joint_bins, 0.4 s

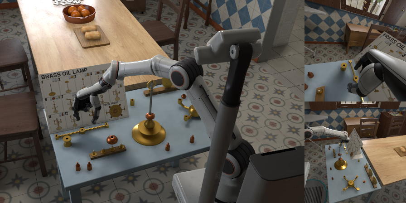R joints -31 42 78 33 51 -66, 593 489 875, -27 13 -95, 50 86 -2, 36, tips 21 27 176, 22 107 178, 9 62 105, -14 57 93, -30 56 84. Torso joints 462. Camera -686 578 1975, 75 -24 -62, -27 -96 5

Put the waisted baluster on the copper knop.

108 156 97 126 117 151 67 128 128 128 128 128 128 128 128 128 128 128 128 128 128 128 128
